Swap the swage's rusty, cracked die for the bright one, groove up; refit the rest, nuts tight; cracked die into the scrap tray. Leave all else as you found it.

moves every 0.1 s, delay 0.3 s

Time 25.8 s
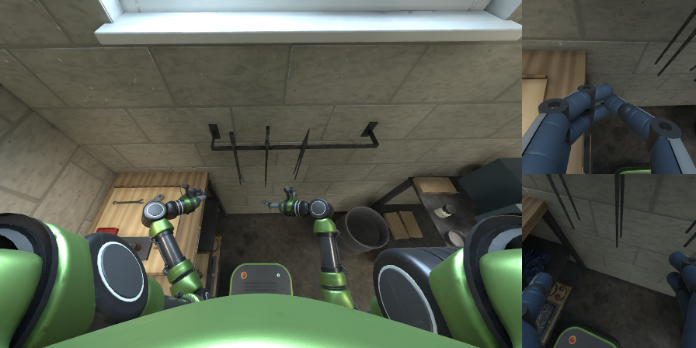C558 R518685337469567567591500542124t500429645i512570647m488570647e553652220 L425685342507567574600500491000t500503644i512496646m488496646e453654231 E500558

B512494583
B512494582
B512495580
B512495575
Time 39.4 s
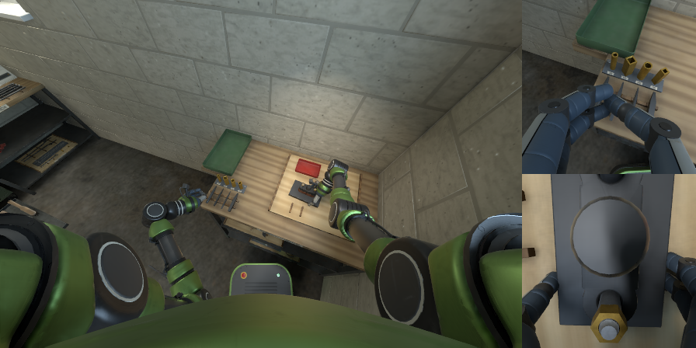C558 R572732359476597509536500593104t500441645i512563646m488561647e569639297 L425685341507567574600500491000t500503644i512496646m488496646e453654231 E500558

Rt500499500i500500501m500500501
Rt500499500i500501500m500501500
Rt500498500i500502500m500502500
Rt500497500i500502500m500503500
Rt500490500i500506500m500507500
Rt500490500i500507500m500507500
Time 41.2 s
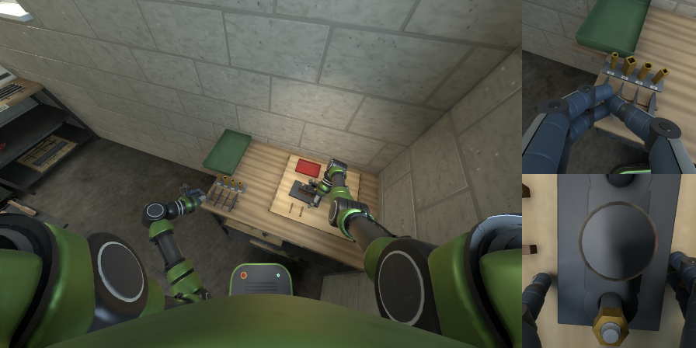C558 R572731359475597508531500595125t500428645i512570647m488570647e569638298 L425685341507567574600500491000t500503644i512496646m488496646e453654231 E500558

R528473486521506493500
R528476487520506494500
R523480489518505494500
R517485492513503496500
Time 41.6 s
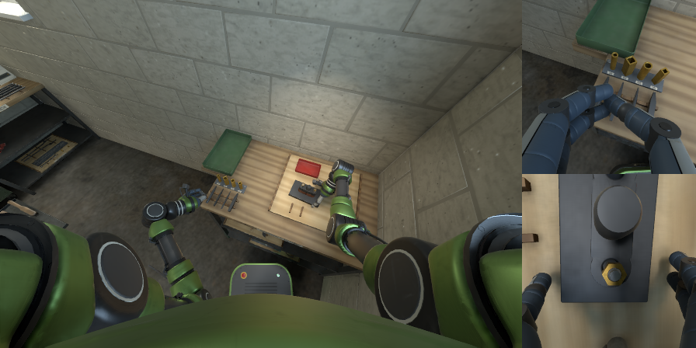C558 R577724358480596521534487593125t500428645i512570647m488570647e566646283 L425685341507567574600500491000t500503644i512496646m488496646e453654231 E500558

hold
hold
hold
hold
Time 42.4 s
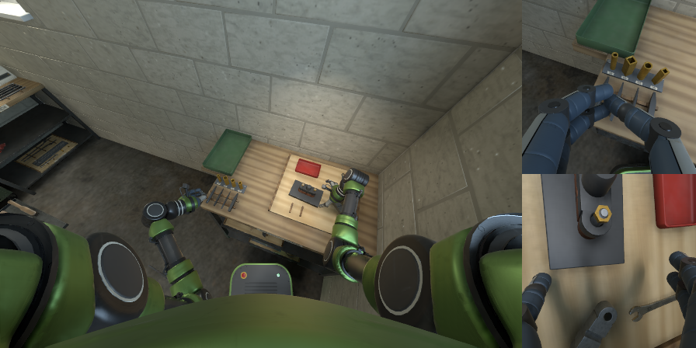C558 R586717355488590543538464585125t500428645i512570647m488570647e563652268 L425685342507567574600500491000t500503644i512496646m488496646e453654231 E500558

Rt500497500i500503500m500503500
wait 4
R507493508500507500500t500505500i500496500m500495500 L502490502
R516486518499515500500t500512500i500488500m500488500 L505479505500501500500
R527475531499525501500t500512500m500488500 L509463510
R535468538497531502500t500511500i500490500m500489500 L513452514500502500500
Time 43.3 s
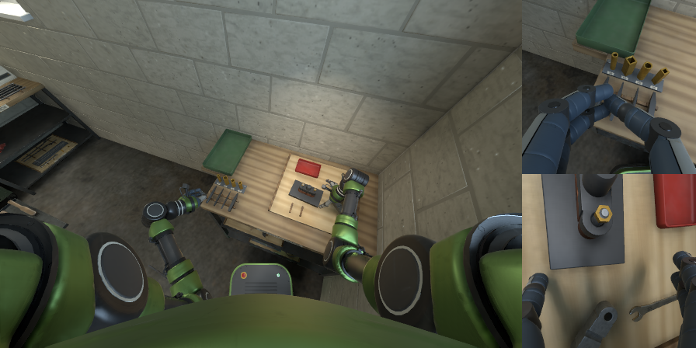C558 R586717355488590543538464585126t500425645i512574647m488574647e563652268 L425685342507567574600500491000t500503644i512496646m488496646e453654231 E500558

R540461542496536503500t500511500i500490500m500489500 L515442516500502500500
R542457541495538504500t500511500i500489500m500489500 L517437518
R542453539495539505500t500511500i500490500m500489500 L517434518500503500500
R541449536494539506500t500511498i500490499m500489498 L517433518
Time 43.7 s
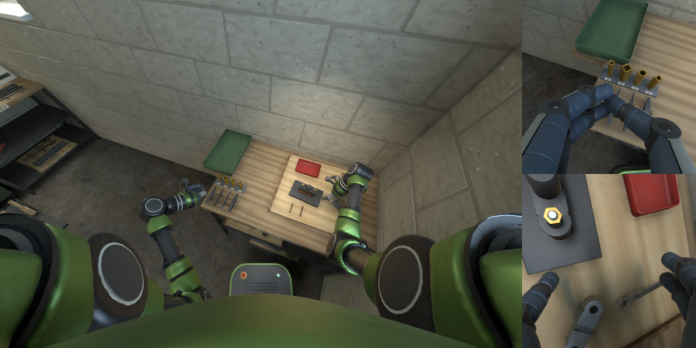C558 R593711362497590543555466576106t500438646i512561647m488561647e567650274 L428677344508567574599500490000t500503644i512496646m488496646e451654233 E500558

R539445533493540508500t500511494i500489496m500489494 L517433518501503500500
R538442530492540509500t500512488i500489491m500488488 L517434518
R534438526491540511500t500513486i500487485m500488486 L517434518501503500500
R532435522490539512500t500512490i500489488m500489490 L517434518
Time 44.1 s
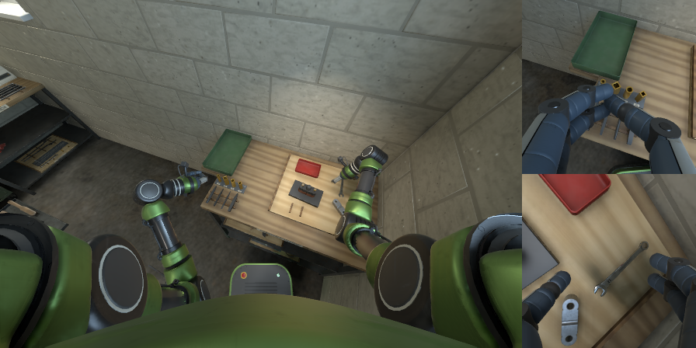C558 R606697375509593536583473549080t500452645i512549647m488547646e575643287 L433657350509567573599500487000t500503644i512496646m488496646e444655241 E500558

R528433518489538513500t500511495i500489493m500489495 L516436517500503499500
R524433515489536513500t500509498i500490497m500490498 L515441516
R519440511490531512500i500494499m500494499 L512453512
R513450507491524510500t500505500i500494500m500495500 L508465508500501500500
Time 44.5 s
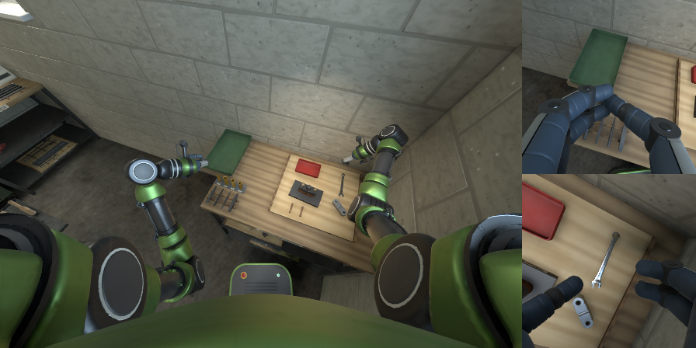C558 R618679384512597522598486511047t500468631i512532633m488531632e585632299 L438636356511567573599501485000t500503644i512496646m488496646e438655256 E500558

R507467503494515507500t500503499i500498500m500498500 L504479504
R503482500497508504500t500507497i500495498m500495498
Rt500501500i500498500m500499500
Rt500499501i500499500
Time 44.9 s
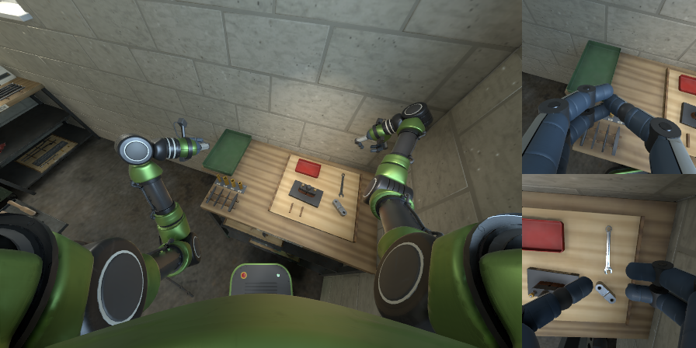C558 R625660388504600508597498476029t500477630i512523631m488522631e593619307 L443620360512567573599500483000t500503644i512496646m488496646e433651273 E500558

hold
hold
hold
hold
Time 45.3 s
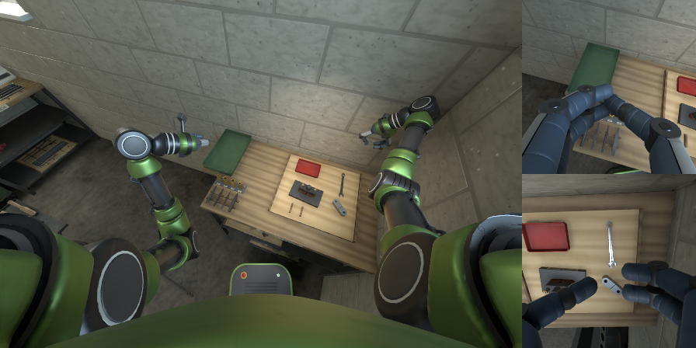C558 R626656388501600505595501470024t500479629i512520630m488520630e595616309 L443617361513567573599500483000t500503644i512496646m488496646e433650276 E500558

R498499498 L498500498
hold
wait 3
L499500499
R499503499e500502501 L499503499e500504501
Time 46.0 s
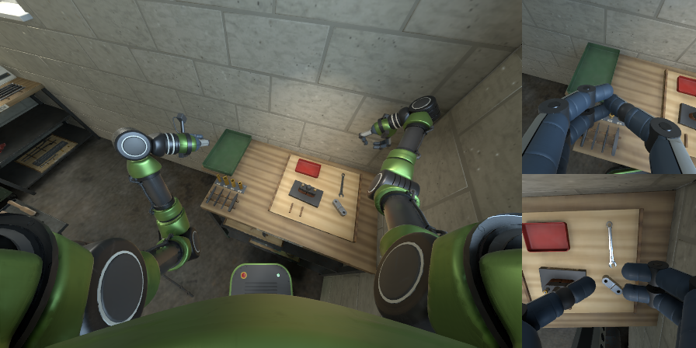C558 R626656388501600505595501470025t500479630i512520630m488520631e595616309 L443617361513567573599500483000t500503644i512496646m488496646e433650276 E500558

R499508499e500508501 L499508499e500509501
R499514499e500514501 L499515498e500515501
R499519498e500520501 L499521499e500521501
R499525499e500524501 L499526499e500526499
R499530499e500527501 L499531499e501529497
R499533499e500528501 L499533499e501530496
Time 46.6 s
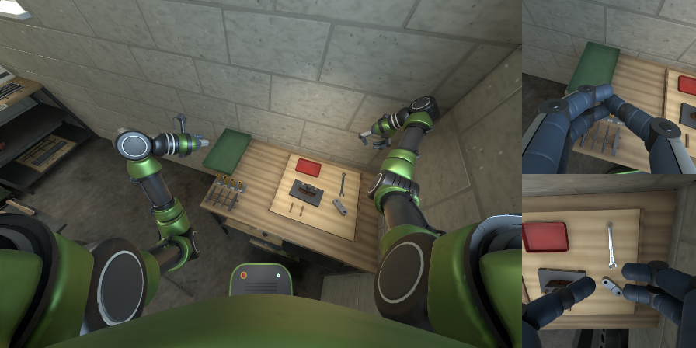C558 R626656388501600505595501470025t500479630i512520630m488520631e595616309 L443618361513567573599500483000t500503644i512496646m488496646e433649275 E500558

R499531498e500528501 L499531498e501530498
R499530498e500528501 L499530498e500529498
R499527498e500527501 L499528498e500528500
R499527499e500527501 L499528499e500528500
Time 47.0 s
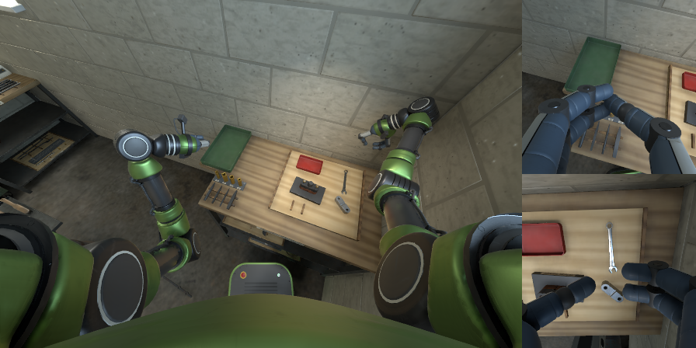C558 R626657388501600505595501470025t500479630i512520630m488520631e595615309 L443619361513567573599500483000t500503644i512496646m488496646e433649274 E500558

R499527499e500527501 L499528499e500528500
R499527499e500527501 L499528499e500528501
R499526499e500527502 L499527499e500528502
R499527499e500527501 L499528499e500528501
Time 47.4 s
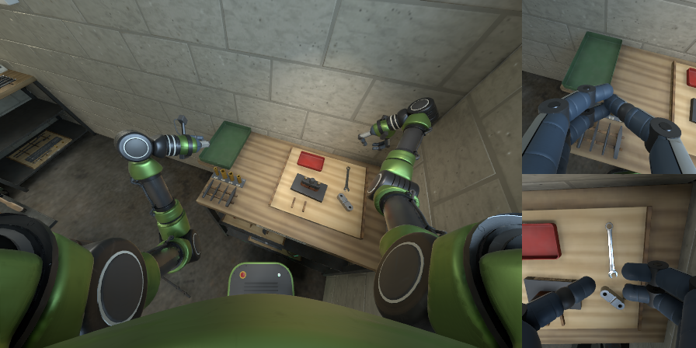C558 R626658388501600505595501470025t500479630i512520630m488520631e595616309 L443619361513567573599500483000t500503644i512496646m488496646e433650274 E500558

R499526499e500527501 L499527499e500528501
R499526499e500526501 L499527498e500528501
R499527498e500527501 L499527498e500528501
R499526498e500527501 L499527498e500528501
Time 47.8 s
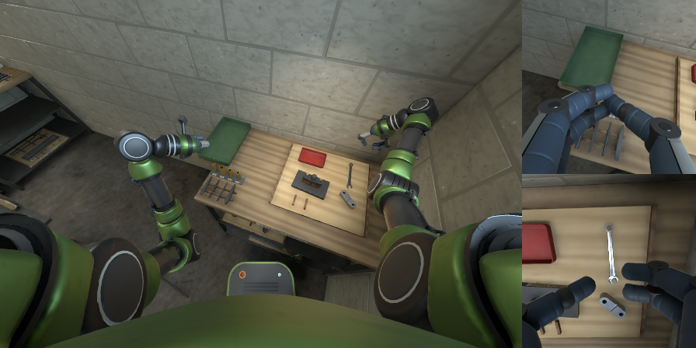C558 R626658388501600505595501470025t500479630i512520630m488520631e595617309 L443619361513567573599500483000t500503644i512496646m488496646e433651274 E500558

R499527498e500527501 L499528499e500528501
R499527499e500527501 L499528499e500528500
R499526499e500526502 L499527499e500528501
R499526499e500526502 L499526499e500528501
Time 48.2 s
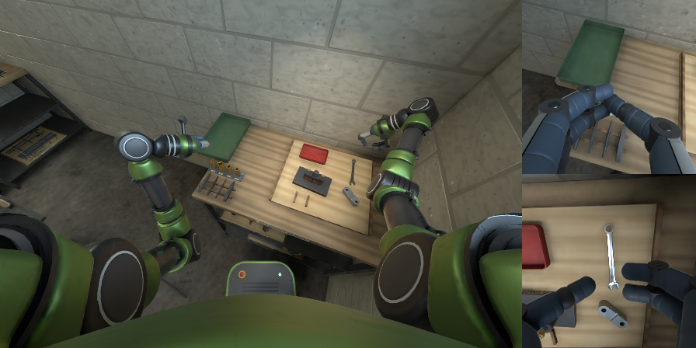C558 R626657388501600505595501470025t500479630i512520630m488520631e595616309 L443619361513567573599500483000t500503644i512496646m488496646e433650274 E500558

R499525499e500526502 L499526499e499527502
R499527499e500527501 L499527499e500528501
R499527499e500527501 L499527499e500528501
R499527499e500527501 L499528499e500528501
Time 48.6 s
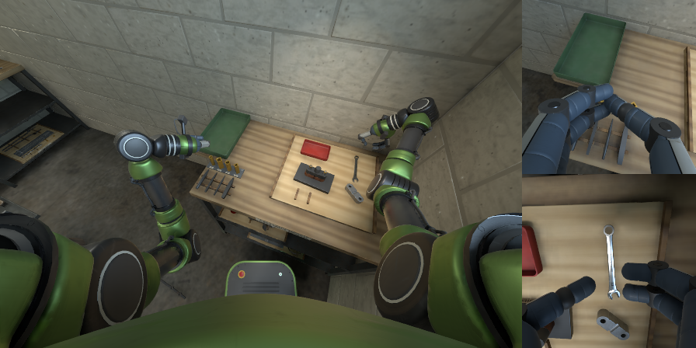C558 R626657388501600505595501470025t500479630i512520630m488520631e595616309 L443619361513567573599500483000t500503644i512496646m488496646e433650274 E500558

R499527499e500527501 L499527499e500528501
R499526499e500527501 L499527499e500528501
R499523499e501526502 L499524498e499527503
R499519499e501524502 L499520498e498525506
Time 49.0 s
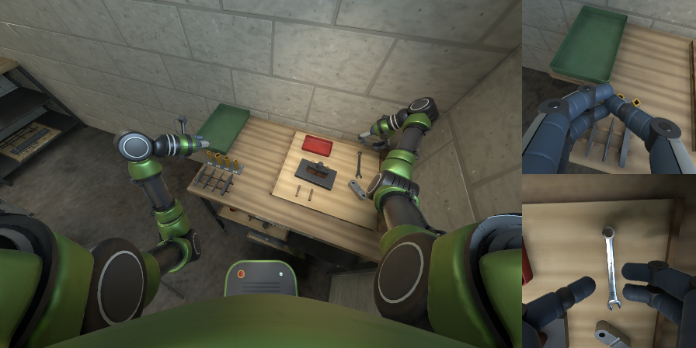C558 R626657388501600505595501470025t500479630i512520630m488520631e595616309 L443619361513567573599500483000t500503644i512496646m488496646e433649274 E500558

R499513499e501517502 L499514499e498518505
Le499510504
hold
hold
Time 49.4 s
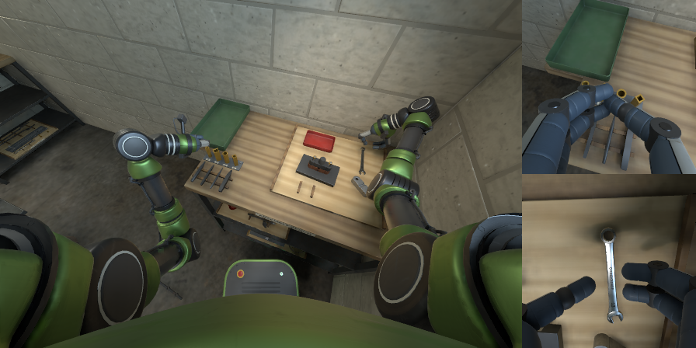C558 R625656388501600505595501470025t500479630i512520630m488520631e595615309 L443618361513567573599500483000t500503644i512496646m488496646e433649275 E500558

R500500498
hold
hold
R499513497
R499526496
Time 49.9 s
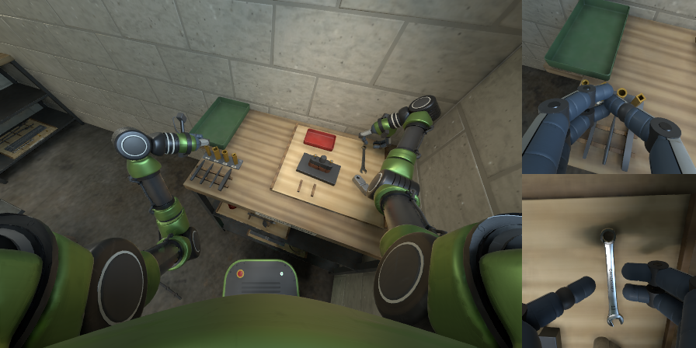C558 R626656388501600505595501470025t500479630i512520630m488520631e595616309 L443617362513567573599500483000t500503644i512496646m488496646e433650276 E500558

R499537495
R500538497
R500531498
R500522499
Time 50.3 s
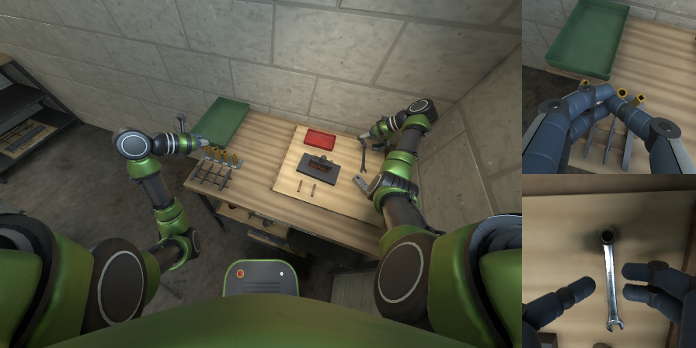C558 R626660388501600505595501470025t500479630i512520630m488520631e595617308 L443617362513567573599500483000t500503644i512496646m488496646e433650276 E500558

R499512499
hold
hold
L500500499
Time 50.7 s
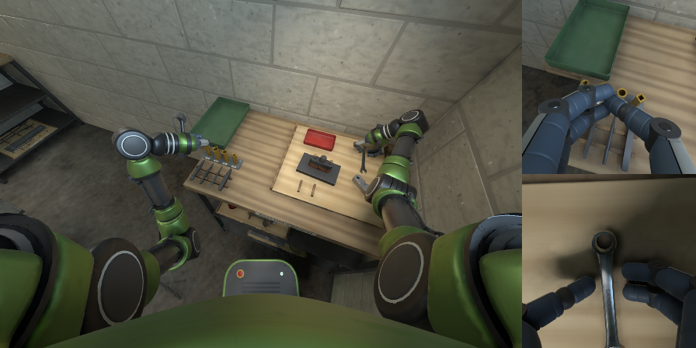C558 R626670387501600505595501470024t500479630i512520630m488520631e594619307 L443617362513567573599500483000t500503644i512496646m488496646e433650276 E500558

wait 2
Rt500504501i500495500m500495500
hold
Ri500495500m500495500
R500502498t500504500i500495500m500495500
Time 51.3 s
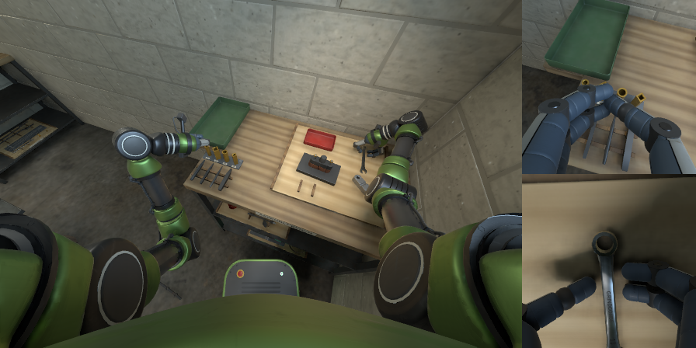C558 R626670388501600505595501470024t500479629i512520630m488520630e594619307 L443617362513567573599500483000t500503644i512496646m488496646e433650276 E500558

Rt500504500i500495500m500495500
Rt500504500i500495500m500495500
Rt500504501i500495500m500495500
Rt500499501i500498500m500501500
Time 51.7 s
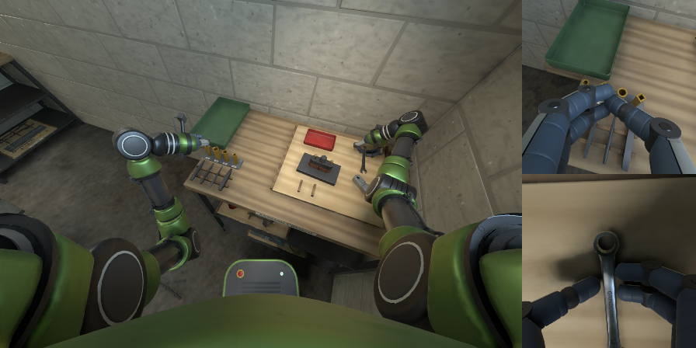C558 R626670388501600505595501470013t500484629i512514630m488514631e594619307 L443617362513567573599500483000t500503644i512496646m488496646e433650276 E500558

Rt500501499i500499499m500499499
Rt500502498i500498498m500498498
hold
hold
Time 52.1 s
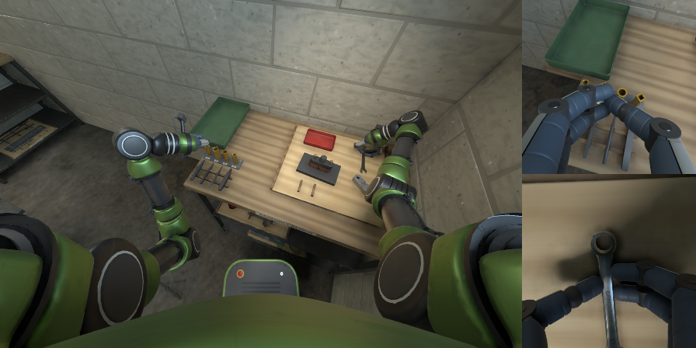C558 R626670388501600505595501470008t500486629i512511631m488511631e594619307 L443617362513567573599500483000t500503644i512496646m488496646e433650276 E500558

Rt500502500m500498500
hold
hold
R499500498
hold
R499499498
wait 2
R500498499
hold
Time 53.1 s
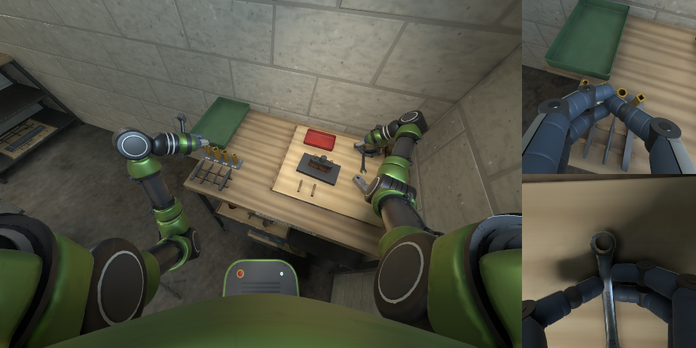C558 R626670387501600505595501470007t500487628i512510630m488510630e594619307 L443617362513567573599500483000t500503644i512496646m488496646e433650276 E500558

R500497499
Rt500502499i500499500m500498499
R499497499
Ri500498500
Rt500502499i500498499m500498499
Rt500503499i500497499
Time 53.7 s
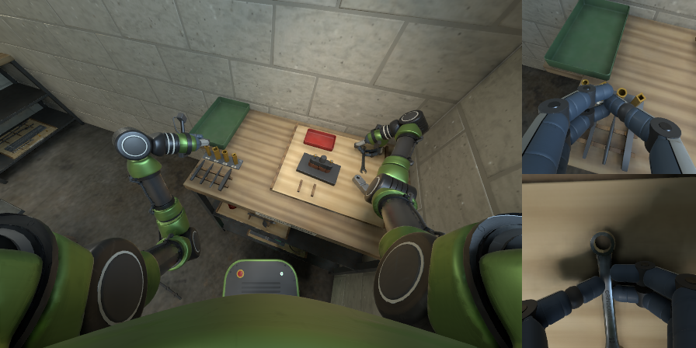C558 R626670387501600505595501470005t500488628i512510630m488509630e594619307 L443617361513567573599500483000t500503644i512496646m488496646e433650276 E500558

Rm500497499
Rt500504498
Rt500505498i500496498m500496498
hold
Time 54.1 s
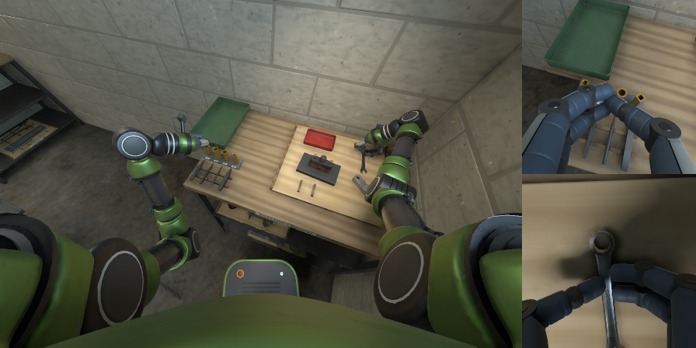C558 R626670387501600505595501470004t500488628i512509630m488509630e594619307 L443617361513567573599500483000t500503644i512496646m488496646e433650276 E500558

hold
hold
Rt500507496i500494497m500494497
Rm500493497
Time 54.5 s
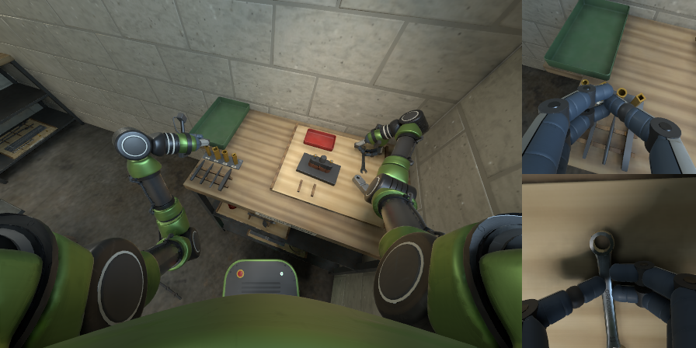C558 R626670387501600505595501470004t500488628i512509630m488509630e594619307 L443617361513567573599500483000t500503644i512496646m488496646e433650276 E500558

Rt500508495i500493496m500493496
R499498499t500509495m500492496
R499496499t500509494i500492495
R499492499
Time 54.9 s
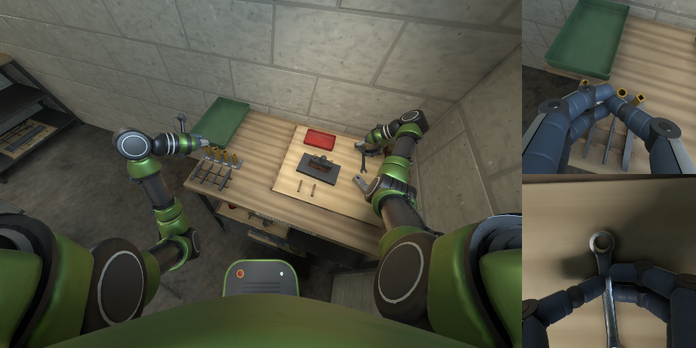C558 R626670387501600505595501470004t500488628i512509630m488509630e594619307 L443617361513567573599500483000t500503644i512496646m488496646e433650276 E500558

R499487499t500510493m500491495
R499484499
R499487499t500511493i500491495
R499491498t500512492m500490494
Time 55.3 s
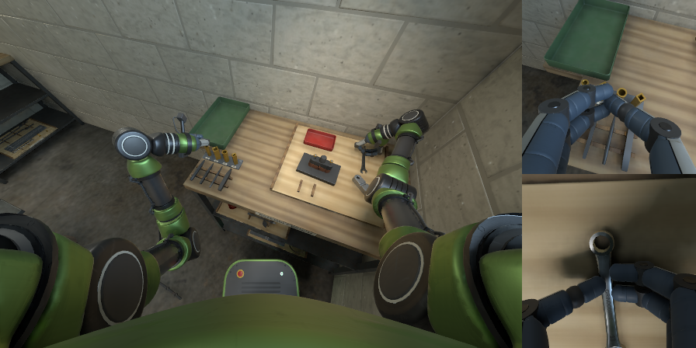C558 R626669387501600505595501470004t500488628i512509630m488509631e594619307 L443617361513567573599500483000t500503644i512496646m488496646e433650276 E500558

hold
Rt500513491i500490494m500489494
hold
hold
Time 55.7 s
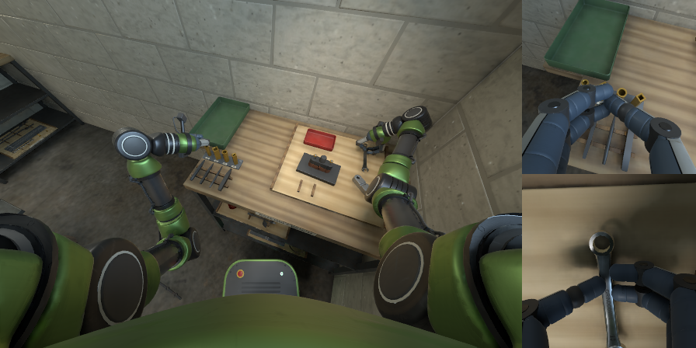C558 R626665387501600505595501470004t500488628i512509630m488509631e594619307 L443617361513567573599500483000t500503644i512496646m488496646e433650276 E500558

R495489499500502500500t500514490i500488493m500488493
R489478499500505500500
R476469498500511500500t500515489m500487492
R462465497499516501500
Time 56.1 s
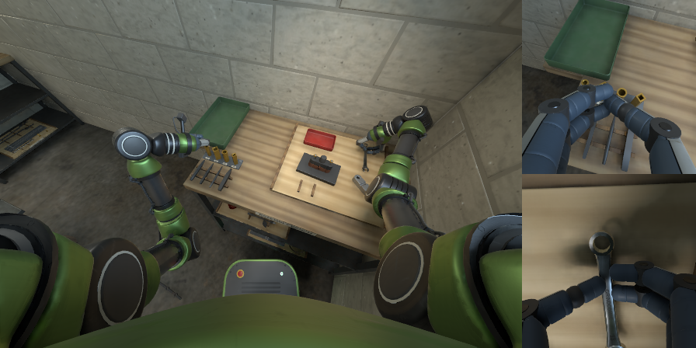C558 R626665387501600505595501470004t500488628i512509630m488509631e594619307 L443617361513567573599500483000t500503644i512496646m488496646e433650276 E500558

R452464496499520501500t500516488i500487492
R446464496499522501500
R447465496499523501500t500517487i500486492m500486491
R449467496499522502500
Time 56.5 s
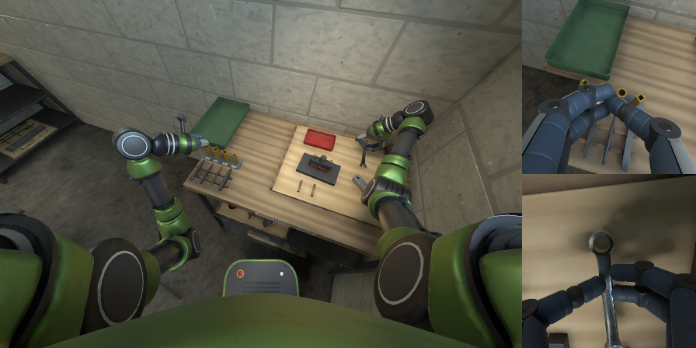C558 R620658387501600505592501461004t500488628i512509630m488509631e591622306 L443617361513567573599500483000t500503644i512496646m488496646e433650276 E500558

R457472496499519502500
R467478497499514501500
R480486498500509501500
hold
